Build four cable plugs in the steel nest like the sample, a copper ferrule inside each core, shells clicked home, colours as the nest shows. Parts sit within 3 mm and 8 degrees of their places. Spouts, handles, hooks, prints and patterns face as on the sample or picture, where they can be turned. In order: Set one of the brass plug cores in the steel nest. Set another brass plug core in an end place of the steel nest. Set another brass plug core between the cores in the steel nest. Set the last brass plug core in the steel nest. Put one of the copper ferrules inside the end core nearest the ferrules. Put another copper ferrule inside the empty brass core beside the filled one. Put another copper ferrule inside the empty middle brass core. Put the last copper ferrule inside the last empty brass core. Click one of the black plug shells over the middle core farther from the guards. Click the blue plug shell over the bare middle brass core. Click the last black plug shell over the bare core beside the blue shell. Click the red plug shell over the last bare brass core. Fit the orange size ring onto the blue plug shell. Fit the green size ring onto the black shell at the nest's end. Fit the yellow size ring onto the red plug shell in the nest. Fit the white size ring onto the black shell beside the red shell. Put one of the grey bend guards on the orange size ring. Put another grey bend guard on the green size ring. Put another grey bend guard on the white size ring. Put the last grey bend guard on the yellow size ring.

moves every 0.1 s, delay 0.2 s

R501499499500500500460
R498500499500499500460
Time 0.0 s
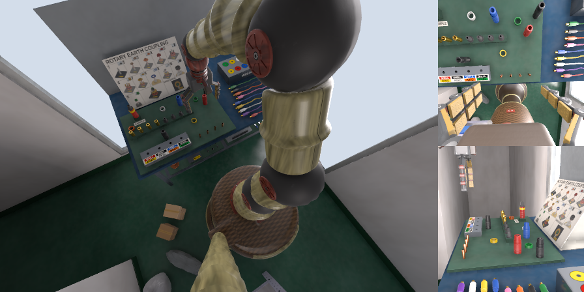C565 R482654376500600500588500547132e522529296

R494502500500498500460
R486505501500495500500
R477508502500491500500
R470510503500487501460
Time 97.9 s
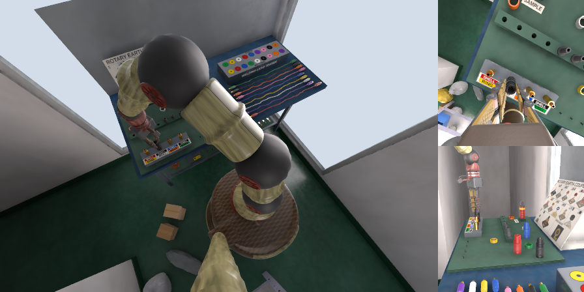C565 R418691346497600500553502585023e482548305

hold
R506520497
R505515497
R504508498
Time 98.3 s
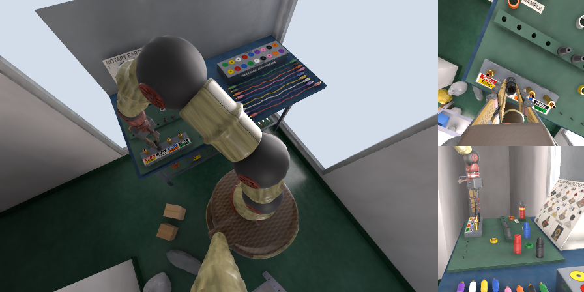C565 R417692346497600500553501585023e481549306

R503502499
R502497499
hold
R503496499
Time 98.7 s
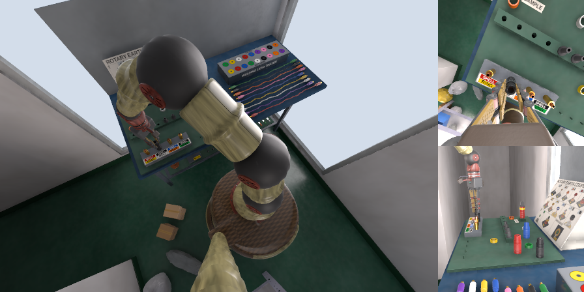C565 R418691345499600499553501585023e483548305

hold
hold
R502498499500500500511
hold
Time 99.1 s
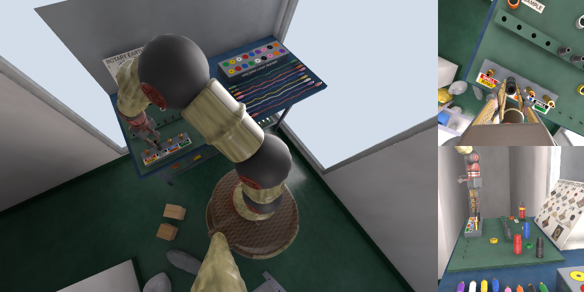C565 R419691345498600500553501585023e484548304

hold
R502498499499500500500
hold
R501498500
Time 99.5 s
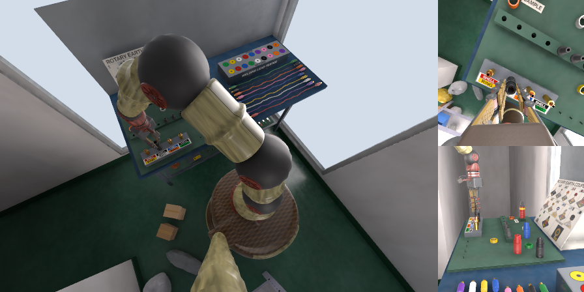C565 R419691345498600500553501585027e484548304

hold
hold
R501498499500500500506
R502495499
R502491500
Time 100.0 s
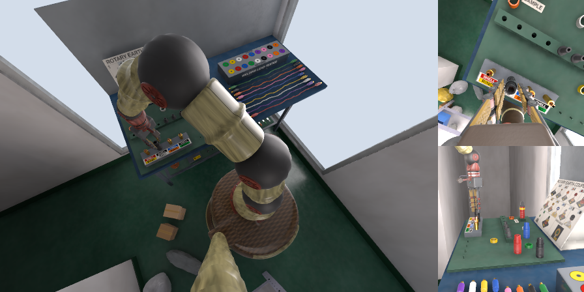C565 R419691345498600499553502585034e484548304

R502487500
R502484501
R504482510500502500500
R506482522500504500500
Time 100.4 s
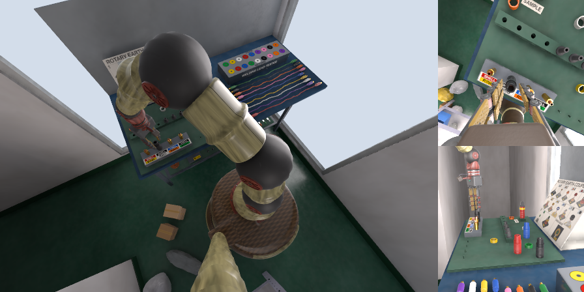C565 R419688345498600499553502585040e485546304

R510485535500506500500
R513490544500507499500
R514493549500509499500
R513494551501510500500
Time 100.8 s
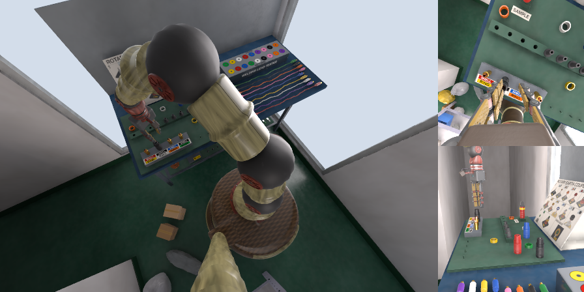C565 R422681356498600499558502581040e488545308

R514495550501511500500
R515496549501512499500
R514496550501512499500
R514497551501511500500
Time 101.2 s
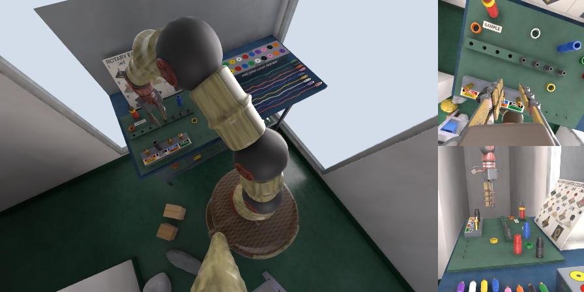C565 R426680374499600499568502573040e489548315

R515499550501510500500
R515499550501510500500
R514500549501508499500
R514501548501506499500
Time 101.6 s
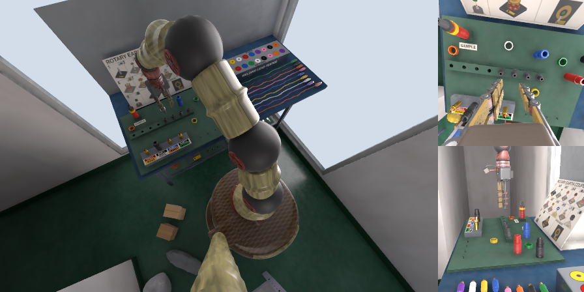C565 R432679395499600499579501561040e490553326

R512503543501504500500
R511505537
R508507527
R506508516
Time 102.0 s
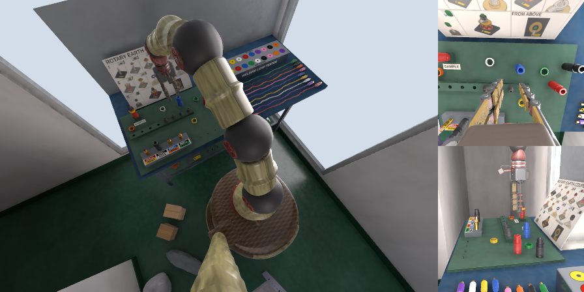C565 R437681415500600499585500553040e490561338

R503509507
R502508502
R501507499
R501504499
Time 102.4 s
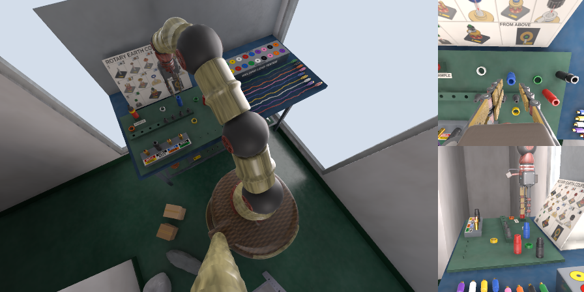C565 R439684423500600500585500553040e490567343

hold
hold
hold
hold
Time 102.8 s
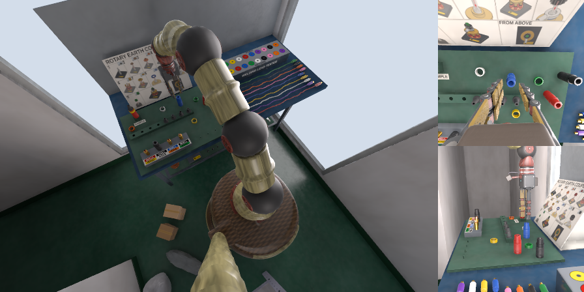C565 R439687423500600500585500553040e489568344

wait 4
R502501499
R502504499
R502509500
R501513501
R501516500
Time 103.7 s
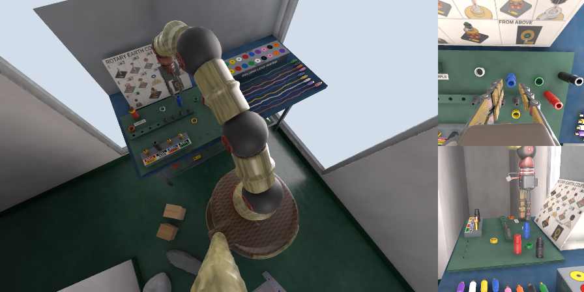C565 R439688423500600500585500553040e489568344

R501516499
R501512499
R501507499
hold
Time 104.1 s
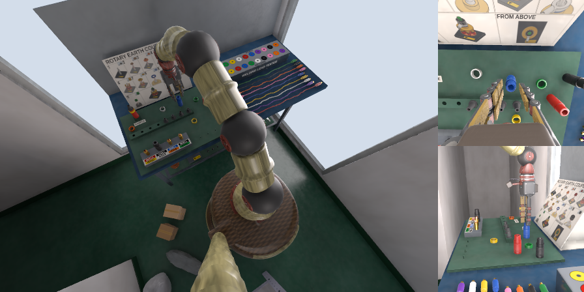C565 R439695423500600500585500553040e488572346

hold
R502498500
hold
hold
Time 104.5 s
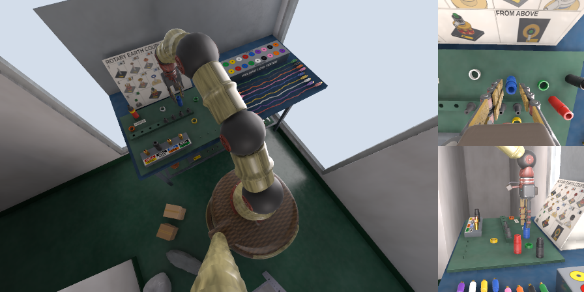C565 R439697423500600500585500553040e487573346

hold
R501498499500500500474
hold
hold
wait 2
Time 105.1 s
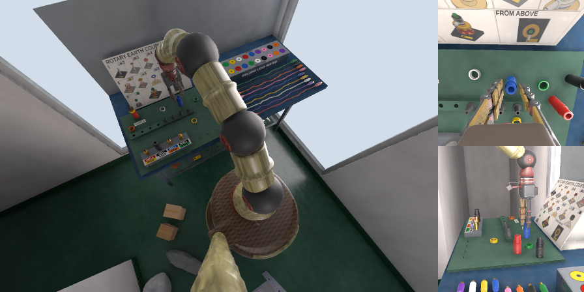C565 R439697423500600500585500553040e487573346

hold
hold
hold
hold
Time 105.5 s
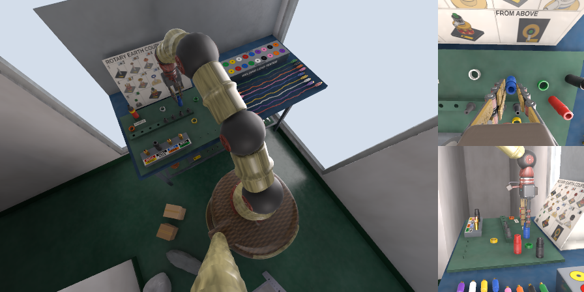C565 R439697423500600500585500553024e487573346

hold
hold
hold
hold
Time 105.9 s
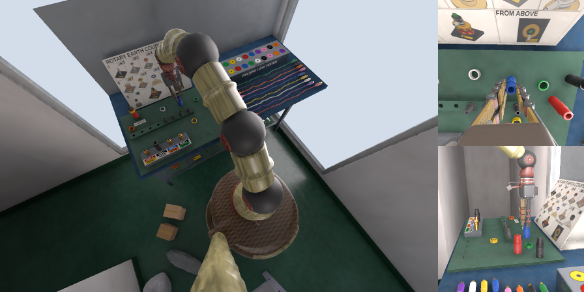C565 R439697423500600500585500553023e487573346

hold
R502495499
R502490499
R501483497501499500500
R501479493501498501500
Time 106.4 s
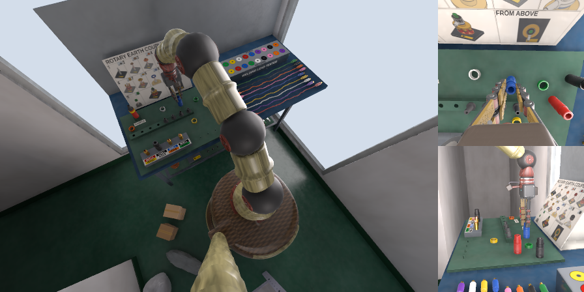C565 R439697423500600500585500553023e488573346

R501473482501497501500
R501470471502495502500
R501470460503494502500
R501474453503493503500
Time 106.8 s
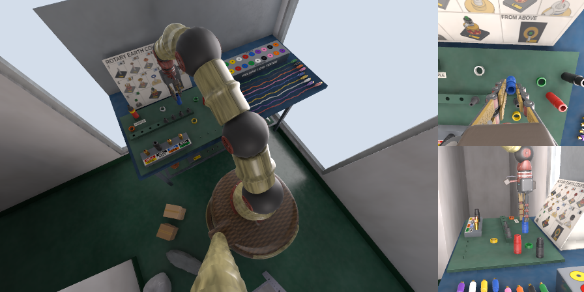C565 R439689420499600501583500555023e489566341

R500478450504491503500
R500481449504491503500
R500484448503491504500
R499485447503491504500
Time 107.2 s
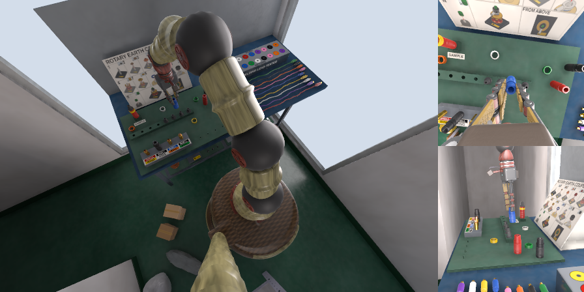C565 R438678399494599508576499565023e496548321

R500486447502491504500
R500487447502492504500
R500489447502493503500
R500490448501494502500
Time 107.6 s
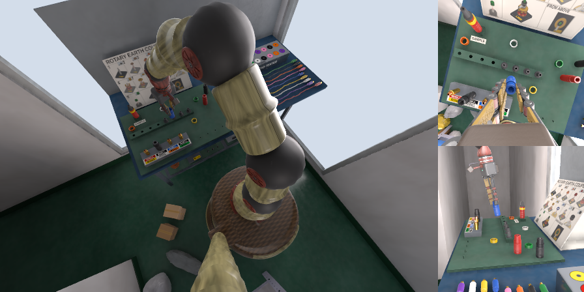C565 R437673380488598512568499573023e502541309

R500493452
R500496459499499501500
R501502469
R501506479
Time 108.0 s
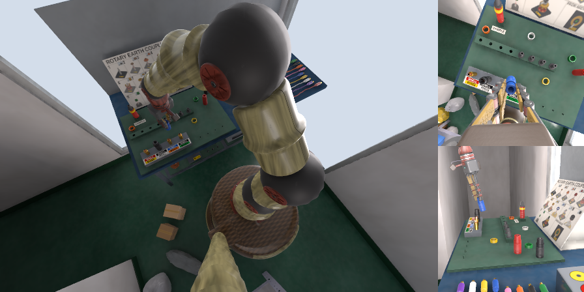C565 R437669359483598514562499578023e509535295

R501509490
R501508497
R501506500
R501503500
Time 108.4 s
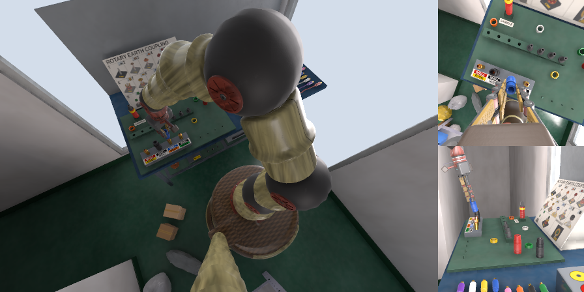C565 R436672350483598513562500578023e510534292

hold
Re495496503
hold
hold
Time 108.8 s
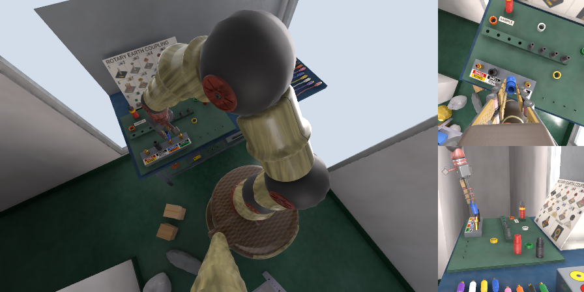C565 R436674350483598513562500578023e509535293

hold
hold
R502498499
hold
hold
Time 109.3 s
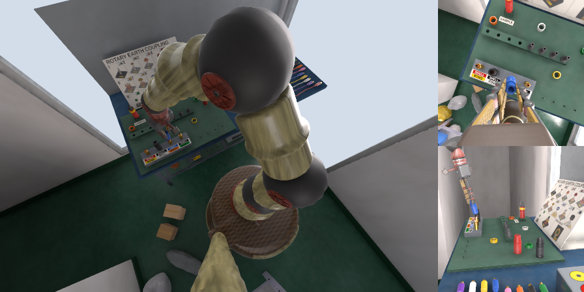C565 R436674350483598513562500578023e508534293

hold
R502508499501500501500
R502517499
R502517499500500501500
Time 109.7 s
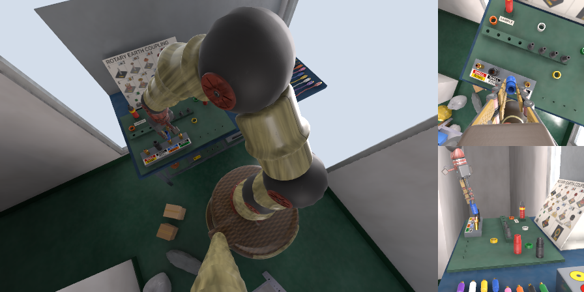C565 R436674350483598513562500578023e508534293

R501509500
R502504500
R502502500
R500500500
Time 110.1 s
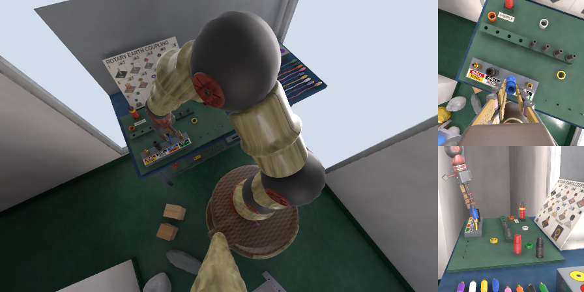C565 R437681349482597513562501578023e506536295

R498499502499500499500
R495499504495500494500
R493499506492500490500
R493500507491500489500
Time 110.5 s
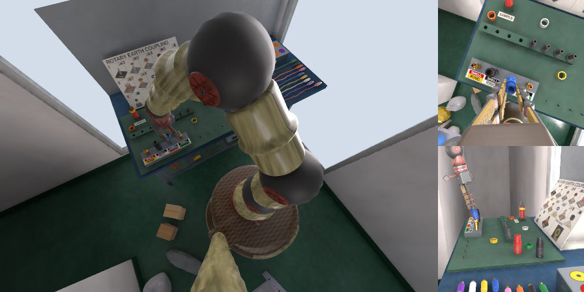C565 R436682350483598512562501578023e504537296

R495502504492500490500
R499501501
R502500499
hold
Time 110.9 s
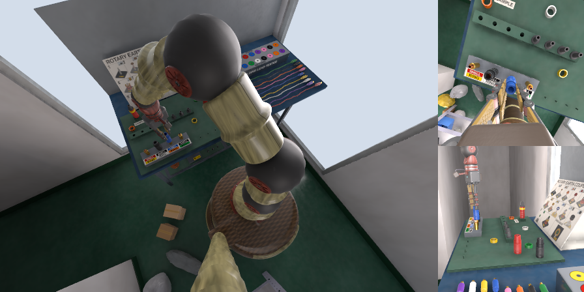C565 R433683352499600500562501578023e496541303

hold
hold
hold
hold
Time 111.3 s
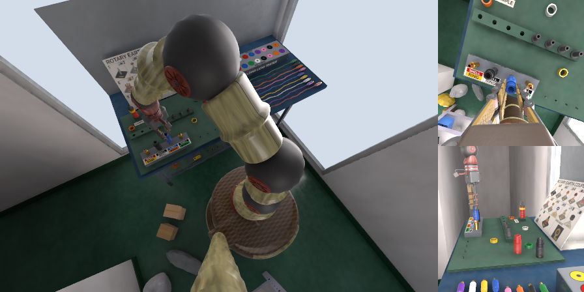C565 R433683352498600500562501578023e495541304

R501499500
R502503499
R502508499
R502510499
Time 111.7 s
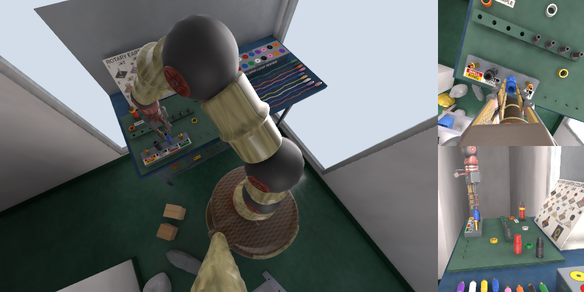C565 R433683352498600500562501578023e495542304

R501510500
R501510500
R502510499
R503510498
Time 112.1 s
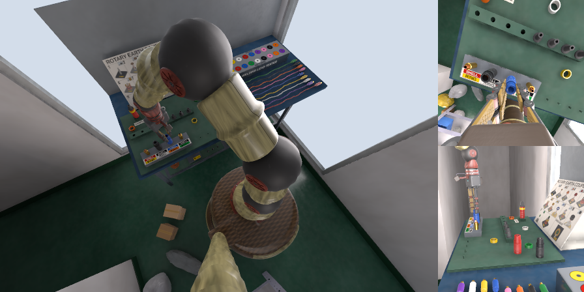C565 R433688352499600500562501578023e493543305

R503510498
R504513498
R505517497499500499500
R505520497
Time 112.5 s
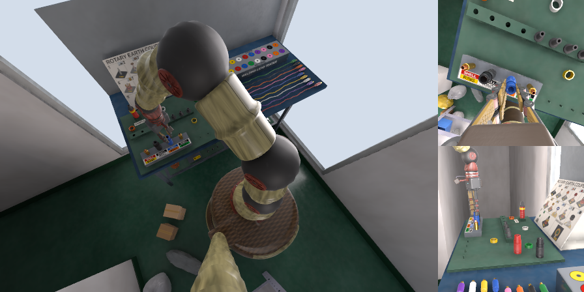C565 R433691353498600501562501578023e491545307

R506522496
hold
hold
R505514496
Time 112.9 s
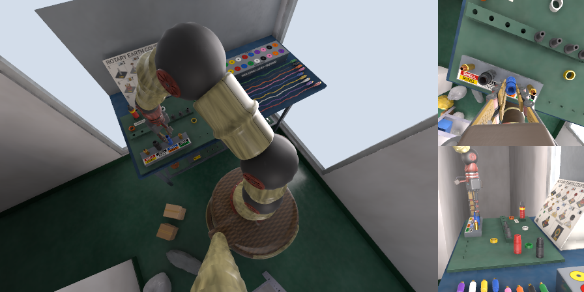C565 R432692354497600501563501578023e489546309

R504507497
R504501498
R503497498
R503496498
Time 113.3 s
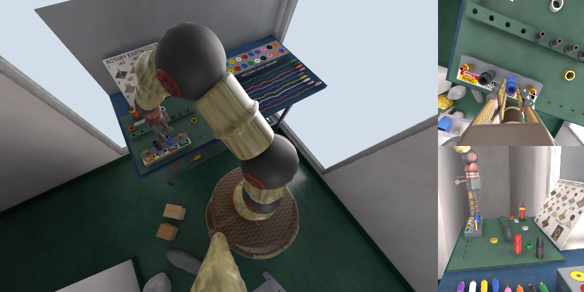C565 R432691353498600501562500578023e490546308

hold
R503496498
hold
R502497498499500500511
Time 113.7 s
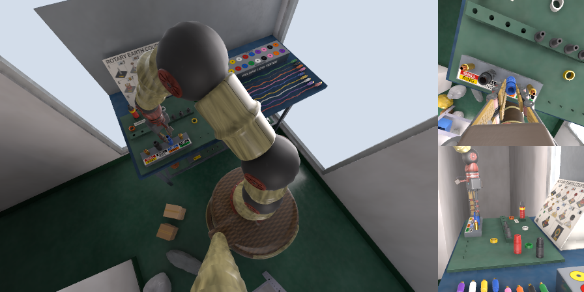C565 R433691352498600501562500578023e491545306

hold
hold
hold
hold
hold
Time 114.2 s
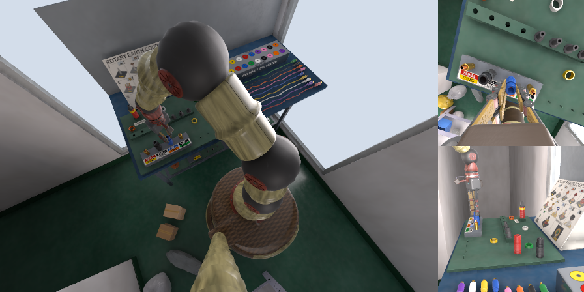C565 R433691352498600501562501578023e491545306

hold
hold
hold
hold
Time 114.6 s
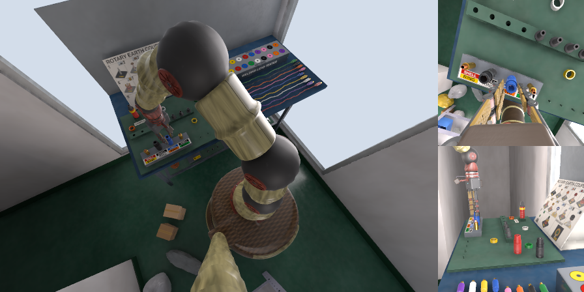C565 R433691352498600500562501578034e491545307

R502495500500500500506
R502491500
R501486500
R502483501
